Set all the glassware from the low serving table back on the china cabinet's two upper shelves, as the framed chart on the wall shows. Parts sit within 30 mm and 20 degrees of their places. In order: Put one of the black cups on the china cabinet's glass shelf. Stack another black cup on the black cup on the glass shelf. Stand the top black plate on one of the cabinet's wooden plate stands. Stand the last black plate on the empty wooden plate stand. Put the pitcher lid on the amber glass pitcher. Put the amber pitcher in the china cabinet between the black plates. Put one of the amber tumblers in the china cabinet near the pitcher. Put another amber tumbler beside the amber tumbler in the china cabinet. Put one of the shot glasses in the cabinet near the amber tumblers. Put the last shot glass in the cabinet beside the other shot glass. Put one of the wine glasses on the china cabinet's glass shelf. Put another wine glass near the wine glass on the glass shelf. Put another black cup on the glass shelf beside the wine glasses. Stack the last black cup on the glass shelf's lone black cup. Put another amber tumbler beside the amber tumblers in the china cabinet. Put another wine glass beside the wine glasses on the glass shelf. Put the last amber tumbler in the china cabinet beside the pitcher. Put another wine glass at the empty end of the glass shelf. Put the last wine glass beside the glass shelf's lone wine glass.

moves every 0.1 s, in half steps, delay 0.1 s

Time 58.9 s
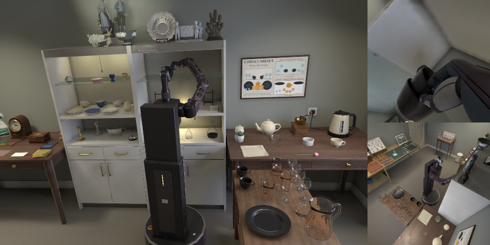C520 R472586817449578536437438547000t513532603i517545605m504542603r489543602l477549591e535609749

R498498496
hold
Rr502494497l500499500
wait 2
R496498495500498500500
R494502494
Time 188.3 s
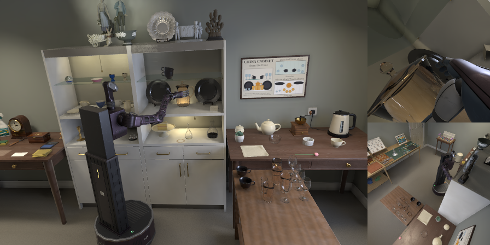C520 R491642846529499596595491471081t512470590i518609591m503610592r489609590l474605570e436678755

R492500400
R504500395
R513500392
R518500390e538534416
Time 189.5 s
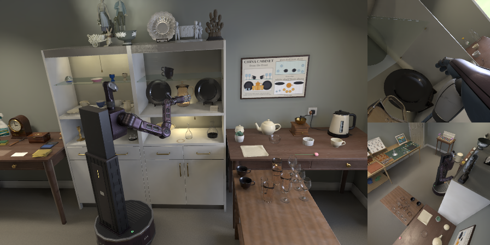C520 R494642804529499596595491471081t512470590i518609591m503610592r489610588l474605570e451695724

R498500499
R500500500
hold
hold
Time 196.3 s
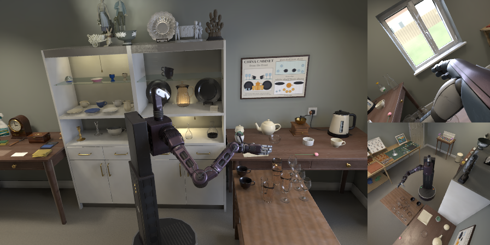C520 R610677597565530570575493434081t512482600i518597600m503598601r489599597l476594582e512697554

R503624444478494526500i500494503m500496502r500494503l500497502
R505624445478494526500t501511503i500489504m500493502
R508624447478494526500t500499500i500498501m500498501l500499501
R512624456480494523500t500499500
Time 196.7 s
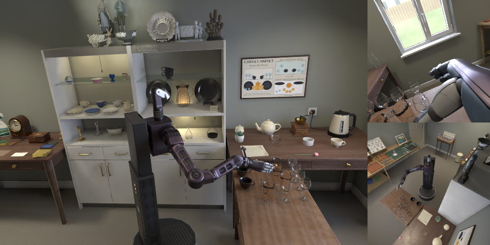C520 R611703585554551567579497439081t513490603i517588604m504591603r490593600l477590584e506692546

R514622469483496518500
R516614493489498510500
R516604512494498506500
R515580523
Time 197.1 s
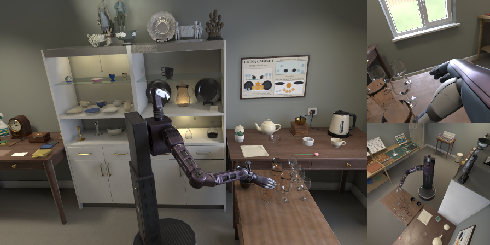C520 R614727580546562563581500441081t512487602i518591603m504592604r490592601l476590584e509693548

R510556518
R505530512
hold
hold
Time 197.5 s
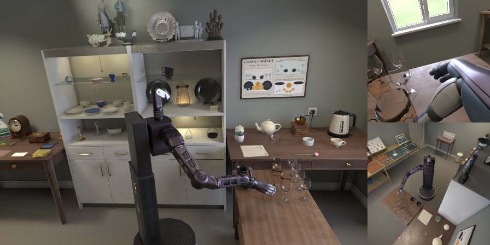C520 R616737583545563563581500442081t512487602i518591603m504592604r490592601l476590584e512699555

hold
hold
R508512521504502498500
R519528543506502497500
R527542560508500495500
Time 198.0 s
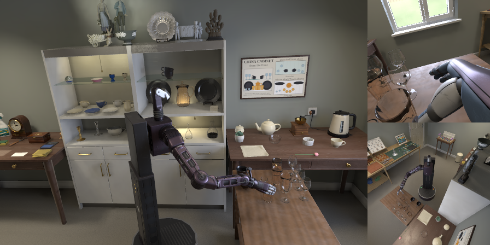C520 R616738584546562563581500441081t512487602i518591603m504592604r490592601l476590584e512701556

R531544562506500494500
R528542556505502496500
R525536547504502498500t500507502i500493502m500496501r500496502l500495503
R523530539
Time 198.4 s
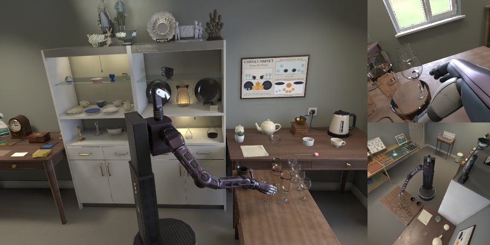C520 R622746595548558566581500441081t512487602i518591603m504592604r490592601l476590584e517707569

R521522531t500505502i500495502m500496501
R511514520i500494501m500494501r500495500
R502504508498500499500i500495500m500494500
Rt500497499i500501500m500495500r500496500
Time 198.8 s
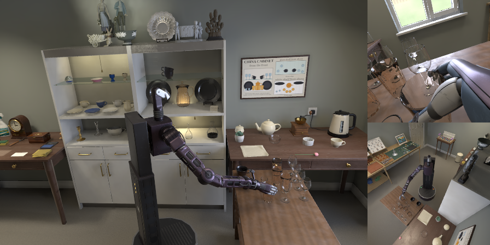C520 R627751602549557566580500441081t512492604i518585605m504587605r490587603l477585587e522708577

Rm500495500r500495500l500503498
Rm500495500r500495500
Rm500495500l500503498
Ri500501500m500495500r500495500l500503498
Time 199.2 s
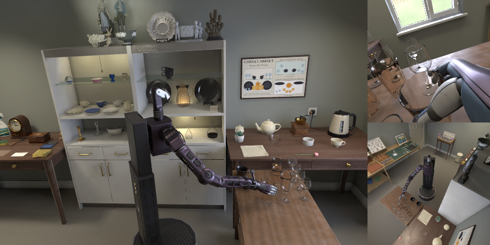C520 R626751602549557566581500441081t512489603i518587605m504580605r490581602l477587586e522708577

Rm500495500r500495500
Rm499500500r500498500
Rt500514503i500494502m500497500
Rt501528504i500487503m500494500
Rt501537502i499481503m500489499l500499501
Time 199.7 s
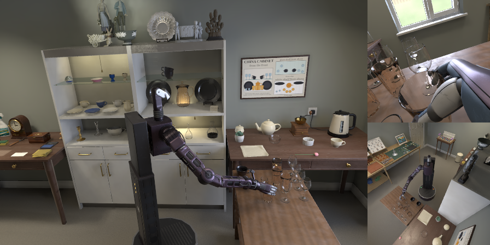C520 R626752602549557566580500441079t512490603i518586605m503577605r490576602l477590584e522708577

Rt501531501m500487499
Rt501533500i500481501m500484498r500497500
Ri500482501l500498502
R499486502i500483501m500486498
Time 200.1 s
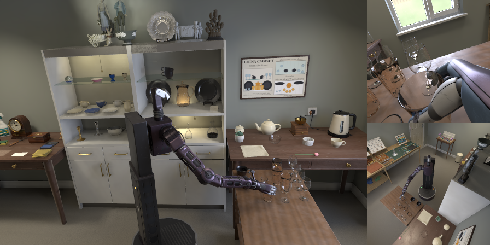C520 R626751602549557566580500441069t512497605i517581607m503575605r490576602l477589585e522708577

R499460502i499483501l500498501e495492481
R497426501i500484501
R497398501i500484501l500501500
R497382501
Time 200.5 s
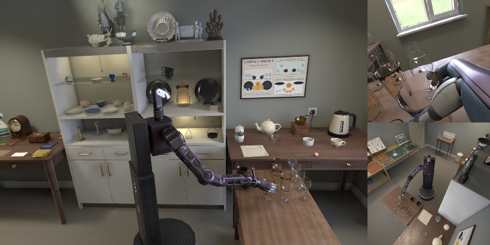C520 R627745602549557566580500441069t511497605i517580607m503575605r490574602l477587586e521708574

R499374502
R495374504500498500500i500484501l500498501
R490374508502496501500e512454463
R479380525500490500500t503534501i499484501l500498501e511452465
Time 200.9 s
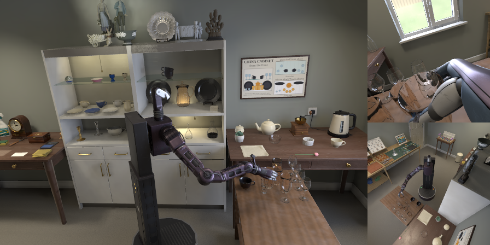C520 R626721602549558566580500440069t511497605i517580607m503575605r490574602l477587586e521703567

R460388548500480500500i499484501l499497501
R441404572500472500500
R430416587501466498500i500484501m501487498l499497501
R425424595501462498500i500484500l500497501
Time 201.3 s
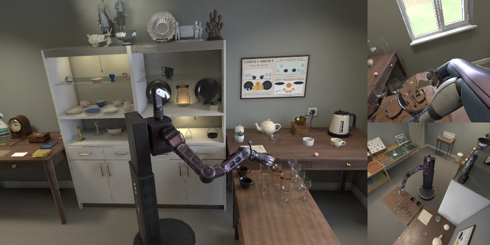C520 R619700610541558571586500450069t511496605i517580607m503575605r490574602l477580590e523694561

R425426600500460500500l500497501
R427424601500460500500
R428424602500460500500t501531500i500487501m500483498r500494500l499499501
R428422602502460501500
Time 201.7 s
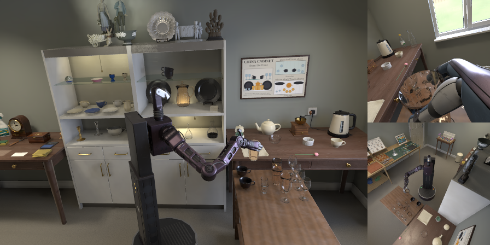C520 R604685629522558579596500473066t513500606i517578606m503578605r490576602l478574592e526690561

R428422602502460501500
R427422601501462498500
R424424601501462498500t499529500m501482497e547460542
R421426599500464500500e545442534
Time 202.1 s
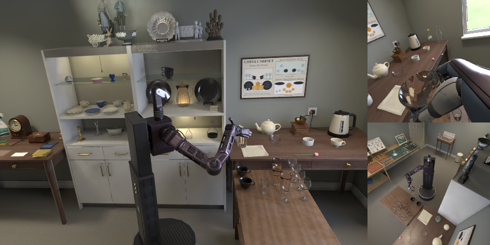C520 R590670649501558582600500499066t513500606i516579606m503577606r489575602l477574592e534686569

R414428595502464501500e542432532
R413432588502466501500e537438536
R416440580502468501500e532440533
R428450567500474500500t498529500i501486501e526454534
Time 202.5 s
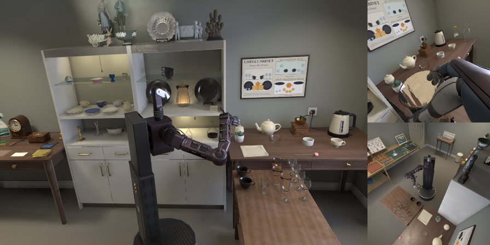C520 R573657667482557580598500522066t513500606i517579606m503577606r489575602l477574592e543675576

R446464549501480498500e517468526
R466476531503488499500e509480519
R483488513502494501500e503490506
Re501496503
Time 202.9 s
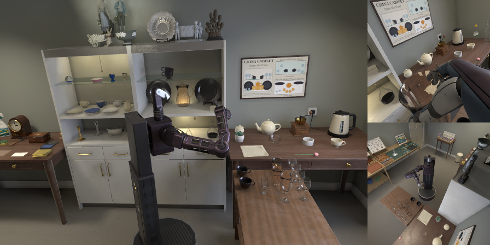C520 R562649677471557576593500536066t512499606i517578606m503577606r489575602l477574592e547667582

hold
hold
R496498502 B500501501
B499505507
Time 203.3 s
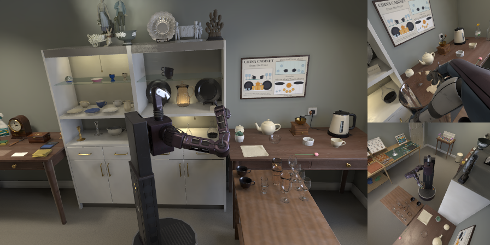C520 R561649678470557576593501536066t512499606i517578607m503577606r489575602l477574592e547667583

Rt498528500m501482498 B496512519
B493522534
B490530547
B488538558
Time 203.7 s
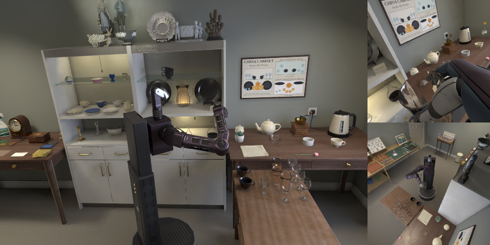C520 R556649687466557575591501541066t511499605i517578607m503577606r489575602l477574592e546667592

B486543566
B484547572
B483548575
B483548576
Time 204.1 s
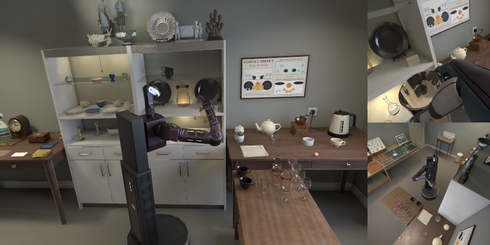C520 R531649722452557567582501558066t511499605i517578607m503577606r489575602l477574592e540667626

B484546573
Rt500528501r500494500 B485544568
B487539560
B490532549
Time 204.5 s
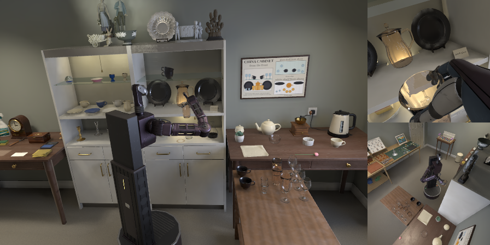C520 R495649754439557555567501574066t511499605i517578607m503577606r489575602l477574592e525667662

B493524538
B495515524
Rt501528501i500488501 B498506510
hold
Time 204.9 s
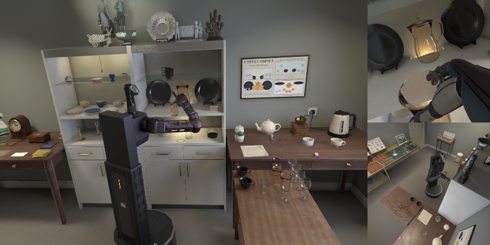C520 R473649768433557547558500581067t511498605i517578607m503577606r489575602l477574592e514667680

hold
hold
hold
hold
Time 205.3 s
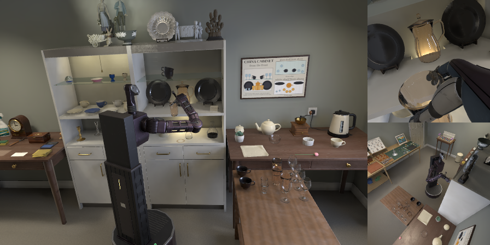C520 R474649768433557547558501582067t511498605i517578607m503577606r489575602l477574592e513667680

hold
hold
R492500525
R485500556502500501500
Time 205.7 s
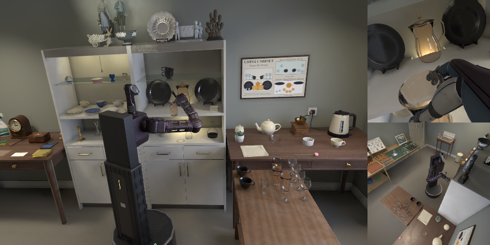C520 R473649768433557547558500582067t511498605i517578607m503577606r489575602l477574592e513667681

R478502592
R476502616501502503500
R474502631502502504500
R471502636t501527501
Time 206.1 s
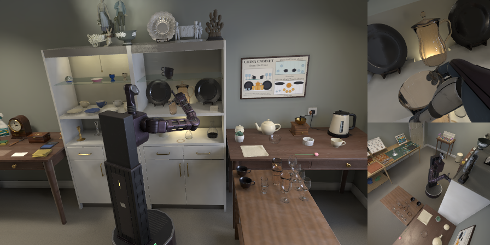C520 R470649784432556547558501582067t512498605i517578607m503577606r489575602l477574592e508667694

R472502634503502502500
R472502634503504502500
R474504624503504502500
R478508605503504502500
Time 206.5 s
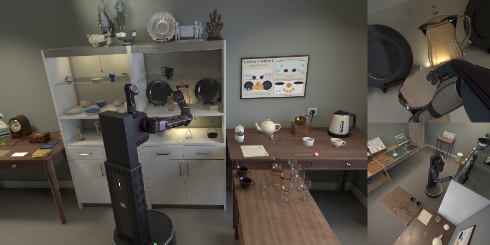C520 R465650811431554548558501582066t512499606i517578607m503577606r489574602l477574592e495663714

R485518568
R492524533
R498520508
hold
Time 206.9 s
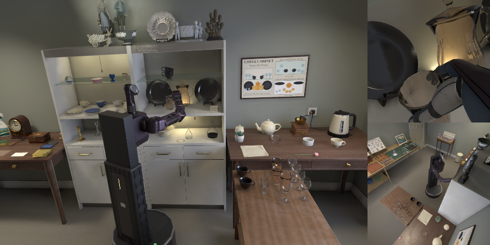C520 R462654826431552550559501581066t512499606i517578607m503577606r489574602l477574592e484661724

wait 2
R497502501t499520501i500491501m500487499r500496500
Rt499507501i500497500m500495500r500499500
R498500499t500499500i500501500m500501500r500501500l500501500
R498500499t500497499i500502500m500503500r500504500l500503499
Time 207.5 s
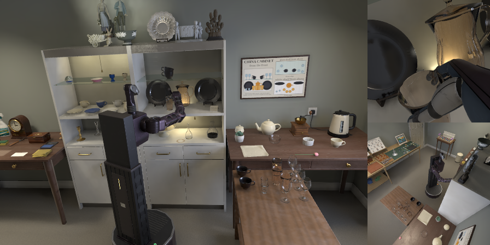C520 R462654827431552550559500581068t514498605i518578606m504577606r489574602l477574592e484661724

Rt499496499i500503500m500505500r500505500l500505498
R500496496t499495498i500507498m500512499r500512500l500509496
R515482486t499495499m500509500r500509500
R533468471t499497499m500506499r500507500
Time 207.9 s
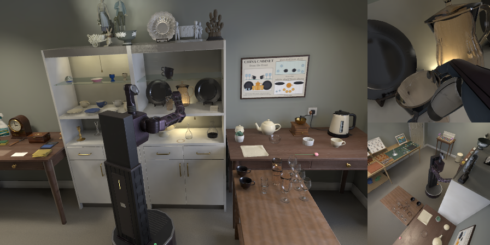C520 R463654826431552550559501581080t513492604i518584605m504586606r489583603l477579590e484661724

R548456450r500504500l500506497e545482466
R556454429i500501500l499505497
R551466398
R540482373
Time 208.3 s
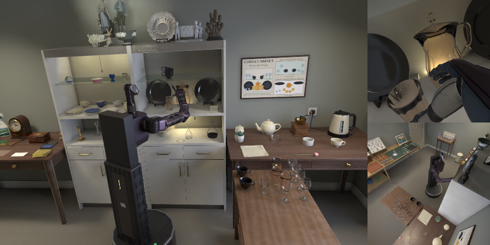C520 R473646815431552551560500580081t512491603i518588604m504589605r489589603l477585587e492659718

R533494357
R528498354
R524500361
R521500373e546514386
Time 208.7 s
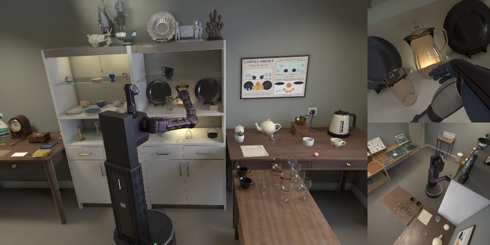C520 R480645788432552551560500580081t512490603i518588604m504589605r489589603l477585588e507665698

R516500402
R510500432
R502500464
hold
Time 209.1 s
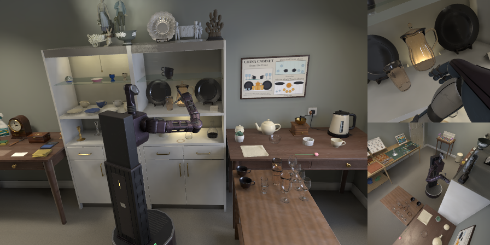C520 R484645770431552551560500580081t512490603i518588604m504589605r489589603l477585587e514667680

hold
hold
B501498499
B505492495
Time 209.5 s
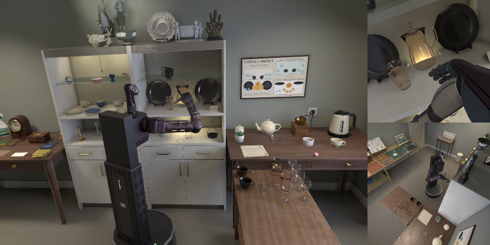C520 R484645769431552550559501581081t512490603i518588604m504589605r489589603l477585587e514667678

Rl500502499 B511483488
B516474482
B521465477
B526458472
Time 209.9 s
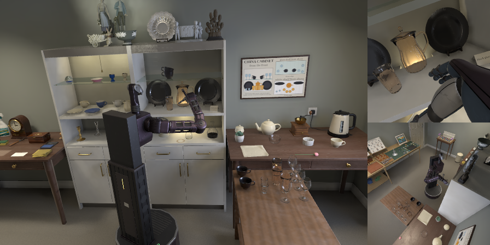C520 R497645765433552553562500578081t512490603i518588604m504589605r489589603l477587586e522667674

B530452468
B532448465
B534443463
B535441461
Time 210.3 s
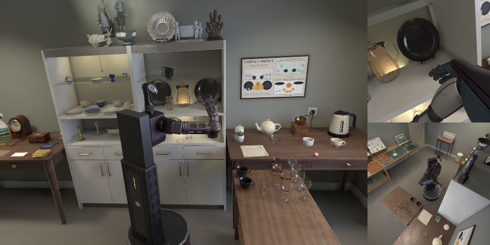C520 R531645754439552559570501572081t512490603i518588604m504589605r489589603l477587586e545667662

B535441460
B534442461
B533443463
B531448466
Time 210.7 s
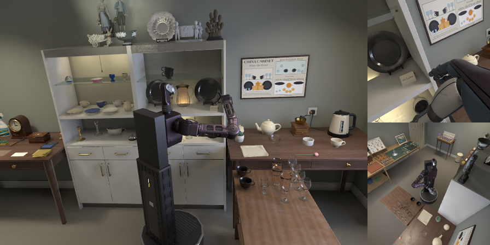C520 R569645736446552566578501563081t512490603i518588604m504589605r489589603l477587586e573667643

B528454469
B524461473
B520467478
B515476484
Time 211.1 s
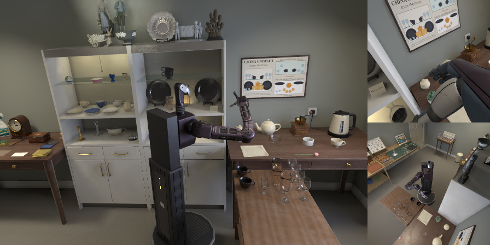C520 R597645719452552570583501556081t512490603i518588604m504589605r489589603l477587586e593666625

B510485490
hold
hold
hold
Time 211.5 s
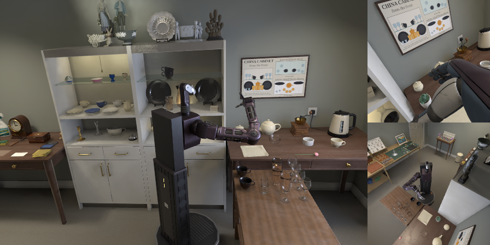C520 R604645714454552572584501554081t512490603i518588604m504589605r489589603l477587586e600666619

hold
hold
hold
hold
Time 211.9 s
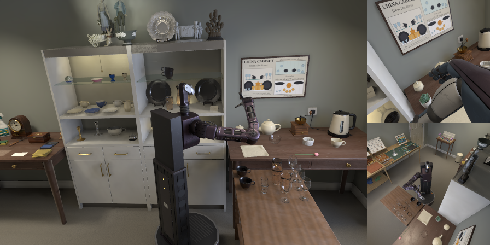C520 R604645714454552572584501554081t512490603i518588604m504589605r489589603l477587586e600667619

hold
R513514487498504499500
R532532470494510499500t500499500i500501500r500501500l500501499
R554556451490516497500
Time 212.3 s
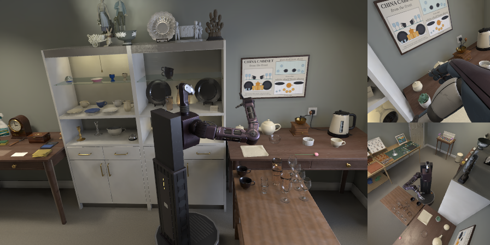C520 R606647713455553572585501553081t512490603i518588604m504589605r489589603l477587586e599667618

R567570437488522497500t500499500i500501500m500501500r500501499
R578582427486524496500
R578584423484526495500t500499500i500501500m500502500r500501499l499504498
R579590421484526495500
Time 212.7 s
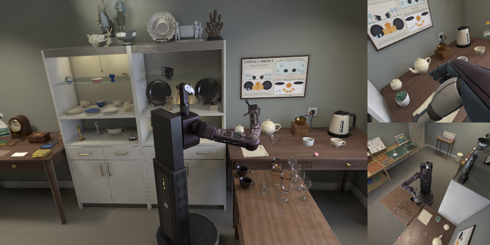C520 R620661700467560573592503540081t512489603i518589604m504590605r489590602l477585587e596670606

R577590420484528495500t500499499i500502499m500501499
R575590419484528495500i500502499r500501500
R575592419484526495500
R574592421483526497500
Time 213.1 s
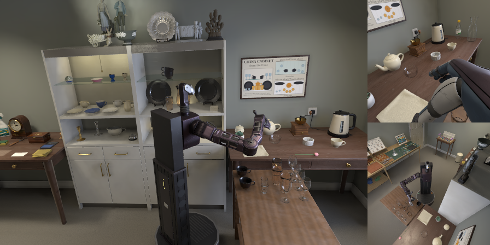C520 R637680684482568571598503522081t512488602i518588604m504591604r489592601l476589585e590672593

R574592421481528496500
R577592420482528494500e488502481
R576594422484528495500
R573596431486526496500
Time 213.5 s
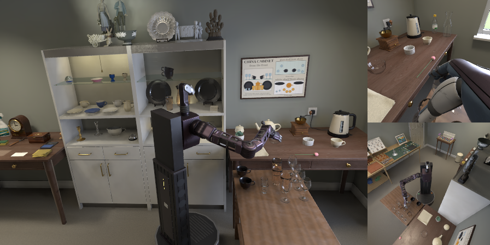C520 R653699667496576565600502503081t512488602i518588605m504591604r489592602l476589585e587673588

R563604449486522496500
R543608479490514497500
R523606509495508497500
R507588523498504499500
